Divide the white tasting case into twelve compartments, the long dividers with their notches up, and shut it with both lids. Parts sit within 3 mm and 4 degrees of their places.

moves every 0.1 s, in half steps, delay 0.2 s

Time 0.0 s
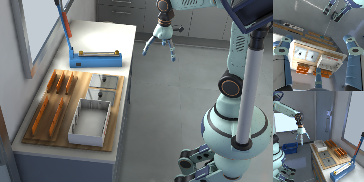C539 R542711589500600500474500403142t500418647i571541647m429541647e611622546

hold
R500494500
R498480501e500480500
R498462501e500460500
R496448502501500502500e502448499
R496448502e502450499
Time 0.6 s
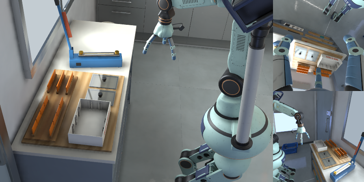C539 R542706589500600500474500403142t500418647i571541647m429541647e611618545

R498452501e499452503
R500460500e497454503
R502472499e497456503
R504486498499500498500e495466504
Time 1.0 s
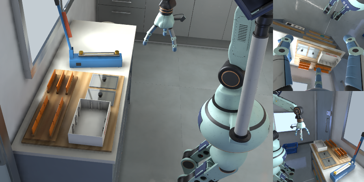C539 R541696589499600500474500403142t500418647i571541647m429541647e611607546

R504500498
hold
hold
hold
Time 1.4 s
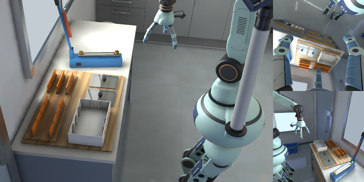C539 R541695589501600500474500403142t500418647i571541647m429541647e611603546

hold
B504499502
B514496508
R498500501 B527492515
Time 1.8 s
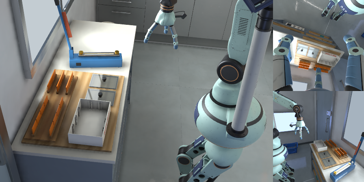C539 R542694589500600500474500403142t500418647i571541647m429541647e610603546

B540488522
B550485528
B556484531
B558483533
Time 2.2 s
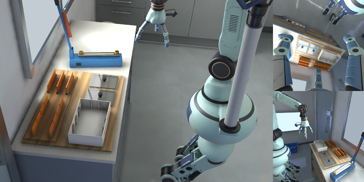C539 R525694593500600500480500402142t500418647i571541647m429541647e596603555

B557483532
B552485530
B544487525
B532491519
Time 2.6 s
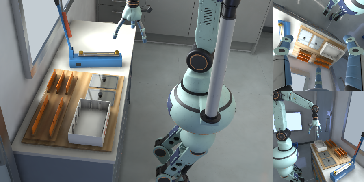C539 R498694598500600500490500400142t500418647i571541647m429541647e573603566

B520494512
hold
hold
hold
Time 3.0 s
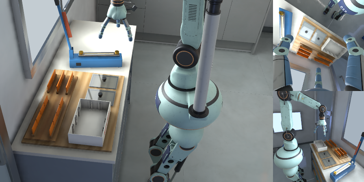C539 R487694598501600500494500400142t500418647i571541647m429541647e564603570

hold
hold
hold
hold
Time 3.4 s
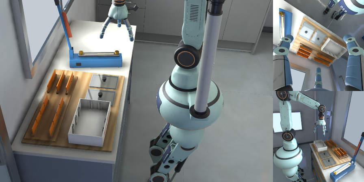C539 R488694598500600500494500400142t500418647i571541647m429541647e564603569

hold
R489510488500504500500t500507500i494497500m506497500
R474522475500512500500t500512500i490494500m510494500
R456536460500520500500t500511500i490494500m510494500
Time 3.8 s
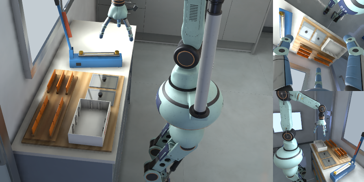C539 R487695597500600500493500400142t500420647i569540647m431540647e563603570

R446544450498526502500t500509499i491495499m509495499
R442550443498532502500t500506500i491495500m509495500
R442550443498536502500t500505500i490495500m510495500
R443550445498536502500t500505500i490494500m510494500
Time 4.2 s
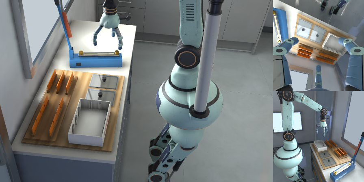C539 R477704587500600500474500403114t500434647i556532647m444532647e553604572

R446546448498536502500t500507500i490494500m510494500
R448544448498536502500t500508500i490494500m510494500
R450542450498536502500t500508500i490494500m510494500
R450542451498536502500t500508500i490494500m510494500
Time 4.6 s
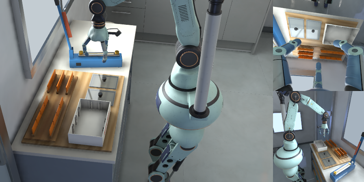C539 R465714575499600500449500414090t500442647i544525647m456525647e539608571

R451544453498536502500t500509500i490494500m510494500
R451542455498534502500t500508500i489494500m511494500
R453540455498534502500t500512500i489494500m511494500
R453542453498536502500t500512500i489494500m511494500
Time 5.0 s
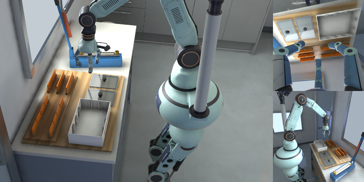C539 R454723564499600500428499431064t500453647i531518647m469518647e527613568

R453542453498536502500t500512500i495497500m505497500
R453542453498536502500t500513500i496497500m504497500
R450542451498536502500t500507499i498499499m502499499
R450544451497534503500t500506498i489494496m511494496
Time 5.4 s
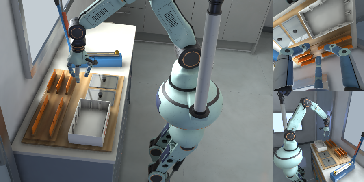C539 R444733554498600500411498454039t500468647i522513647m478513647e515621564

R448544450497534503500t500505500i499500500m501500500
R446546448498536502500t500506498i493496497m507496497
R443550445498536500500t500502501i504502502m496502502
R440554440498536500500
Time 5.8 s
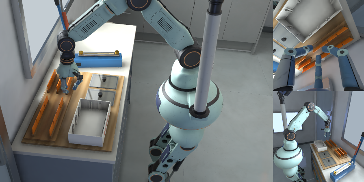C539 R432742543497600500402497479026t500476646i517510645m483510645e504631558

R440556441498534502500
R451560453498524502500
R466566465500516502500
R482562482500508502500
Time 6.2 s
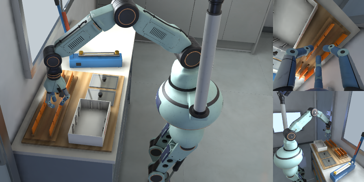C539 R420755531498600500400498503031t500476647i520512647m480512647e493647551

R493554495
R500538500498500502500
R500522502
R500508502
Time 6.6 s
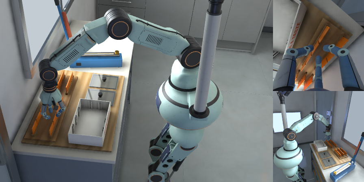C539 R418766528497600500400497507031t500476647i520512647m480512647e488656548

hold
hold
R500500500
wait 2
R499510504t500501500i499500500m501500500
R497520507t500504500i497498500m503498500
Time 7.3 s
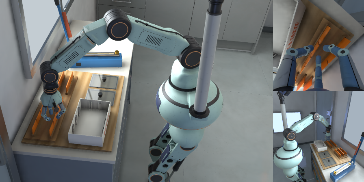C539 R418767528496600500400496506031t500476647i520512647m480512647e488656548

R499526506t500504499i495497498m505497498
R499524504t500503500i498498500m502498500
R501520504t500504498i494496497m506496497
R500518502t500503501i497498501m503498501
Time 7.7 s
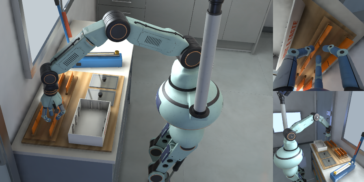C539 R418772529497600500400497506023t500480646i517510646m483510646e487659549

R500512500t500503501i497499501m503499501
R500508500t500503501i498499501m502499501
Rt500505500i496498500m504498500
Rt500505500i495497500m505497500
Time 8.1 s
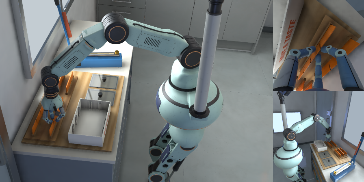C539 R417775530496600500400496506016t500483647i514508647m486508647e486661549

Rt500505500
Ri495497500m505497500
Rt500500499i495497499m501500499
Ri494496499
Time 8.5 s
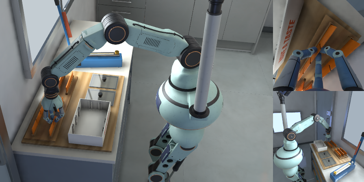C539 R417775530496600500400496506007t500488647i510506647m491506647e486661549

Rt500508497i494496496m506495496
Rt500513495i489493492m513492493
Rt500518491i483489486m519489487
Rt500524485i474483476m527484478
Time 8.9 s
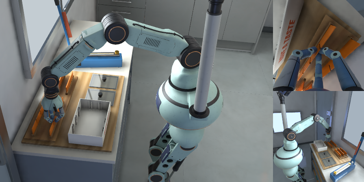C539 R418775530496600500400496506002t500488647i506505647m493505646e486661549

R500496500t500527482i471481472m530482473
R500482500i471482472
R500468500t500527482
R500452500
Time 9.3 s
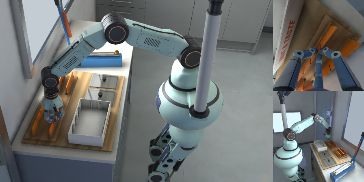C539 R418775530497600500400497506000t500490646i505504646m495504645e486660549

R502438500502502500500
R510424498503502497500
R523422495503500497500
R552446493503500497500
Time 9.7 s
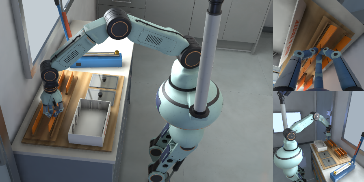C539 R418763530496600501400496507000t500491646i505504646m495504645e490652549

R579478489505502497500
R593494486505502497500
R595498487505500497500
R594500488503500495500
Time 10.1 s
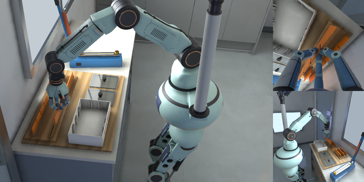C539 R431754528498600504400498508000t500491646i505504646m495504645e499639548

R587502487503502495500t500522484i471484473
R561514491
R534526495502500498500t500501502i498499501m501499502
R514526499
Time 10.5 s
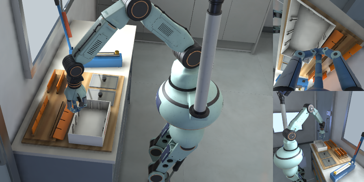C539 R451754526500600507400499508000t500494645i505503645m495503645e507631546

R504520501t500503501
Rt500511494i485492491m514492491
Rt500515491i481489487m518489487
Rt500508496i490494494m510494494
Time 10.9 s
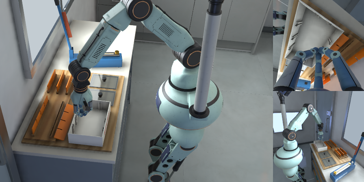C539 R454759526500600507400500508000t500493648i507504648m494504648e506633545

Rt500505498i493496497m506496497
Rt500504498i494496497
R491502506499500496500t500503498i495497497m504497497
R479504517498500492500t500498498i500500497m499500498
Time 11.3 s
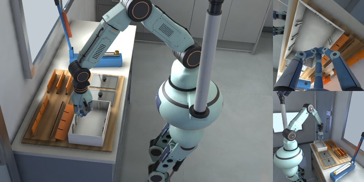C539 R453759526500600507400500508000t500493648i507504648m494504648e506633545

R461506529495500485500t500494499i506503499m494503499
R449510538493500477500t500493499i507504499m493504499
R442512543492500471500
R440512544491500469500i503502500
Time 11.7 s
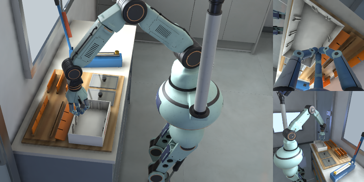C539 R446760531512599504401512508008t500487646i511506646m490506646e498640549

R440518544491500469500
R447526540492500473500i499500500m500500501
R462538531496500480500t500501500i499500500
R479552517m501500500
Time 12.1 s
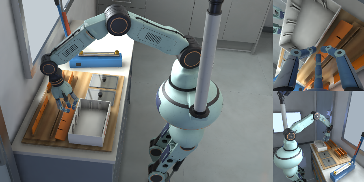C539 R434764540534594498406534507014t500485646i513507646m486508646e485660555

R493556508
R500552502
R500540500
R500526498
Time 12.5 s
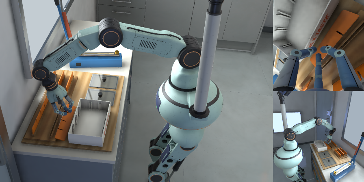C539 R431775542538593497408538507013t500486646i513507646m487508646e480672556

R500514500
hold
R500500500
hold
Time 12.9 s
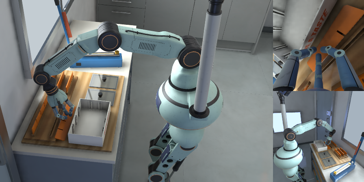C539 R431779542537593498408538507013t500486646i513507646m487508646e480675556

hold
R502512500
R504524499
R504524499
R502516498
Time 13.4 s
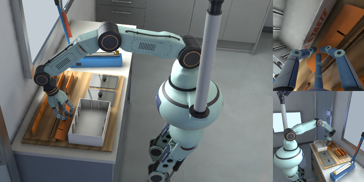C539 R432781542537593498408537507013t500486646i513507646m487508646e480676556

R498510490
R494506481
R491502475
R490500472i502502501m500503501
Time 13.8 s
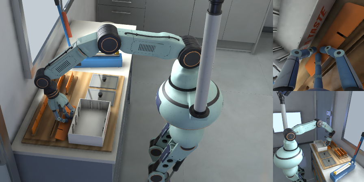C539 R431783540537593498408537507010t500486646i511506645m487505646e479678555

R490502472i503503502
R492502473m500504501
R494502483m500504501
Ri504504502m500504501
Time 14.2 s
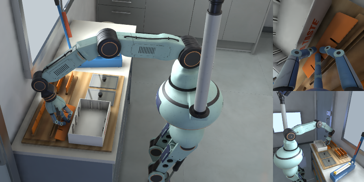C539 R430783534537593498408537507011t500486646i511506645m487505646e479682552

Ri504504503
Rm500505502
R500504498i505505503
R497504486
R496504472m501506501
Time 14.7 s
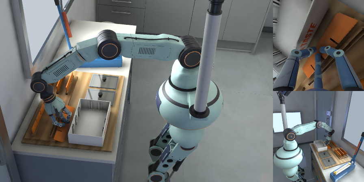C539 R429783534537593498407537507011t500486646i511506646m487506647e479682551

R494504462
R493506459i505505502
R495506458m502506500
R495506458
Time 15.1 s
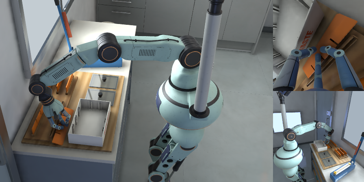C539 R428782527537593498407537507013t500486646i512507646m486506647e479686548

R495504458m502506500
R495506460i504505502
R495506458m503505500
R493504461i504505502
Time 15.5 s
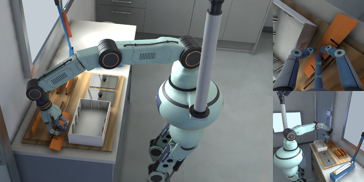C539 R427782518537593498407537507014t500486646i513507646m486507647e480691543

R494504462i504505503
R495506468i503504503
R498506480
Rm503504500
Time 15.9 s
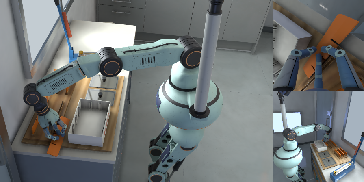C539 R426782511537593498407537507014t500486646i513508647m487508647e481699540

hold
Ri503504502m504504500
hold
Rm504503499
R499506496
R500506490498500502500
R501506485499500506500i503504501
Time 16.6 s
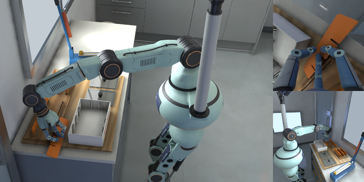C539 R426782510537593498407537507014t500486646i513507647m487508647e481700539

R501500485499500506500
R499492486501500506500i502504501m505503499
R497482488502500508500
R497474488500500510500t500493501i505503500m495502500
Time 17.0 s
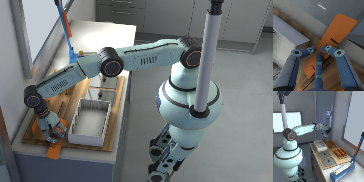C539 R427782507534594497406534507015t500486646i515509647m488510647e482693538

R495472485501500512500t500481500i514507499m481506500
R493478479501500512500t500474501i523511499m471511501
R493490477500500510500t500476500i521510499m476511500
R491498477500500510500
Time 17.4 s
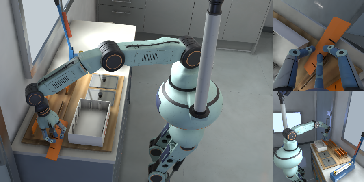C539 R426777504526596498404526507037t500473647i523515647m480514647e483683536

R491502477501500512500
R491502475501500512500
R492502475501500512500
R493504477503500512500m499500500
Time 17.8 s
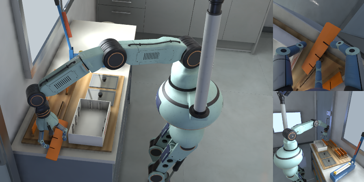C539 R424776499518598498402518507076t500454647i540523647m461523647e485681533

R493504477502500510500
R491504475500500510500
R491502477500500510500
R493504479500500508500
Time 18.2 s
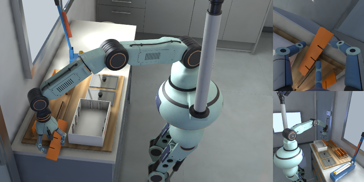C539 R422777494510599499401510507077t500454647i541523647m460523646e486681530

R495508487
R499512496500500502500
R500510500
hold
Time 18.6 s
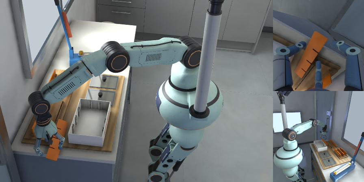C539 R420778490506600500400506507077t500453647i541523647m460523646e487682528

hold
hold
hold
R500508498500498500500
R500516498500496500500
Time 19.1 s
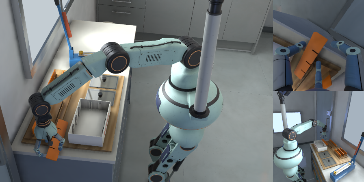C539 R420779490505600500400505507077t500453647i541523647m460523646e487682528

R500522498
R500524500
R502524500
R504520499i499500500
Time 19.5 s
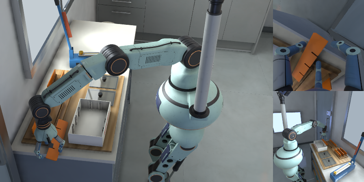C539 R420784490506600500400506505077t500453647i541523647m460523646e487686528

R504518499
R504514499t500501500m501500500
R504510499t500505499i494497499m506497499
R504504499t500505500i496498500m504498500
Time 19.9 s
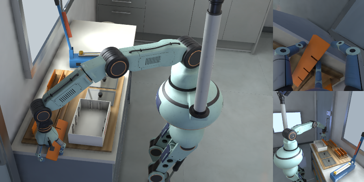C539 R421787490505600500400505505076t500454647i540523647m460523646e487688527

R504502501t500505500i496498500m504497500
R504500501t500504500i495497500m504497500
R504500499t500504500i496498500m503498500
R506500499m503499500
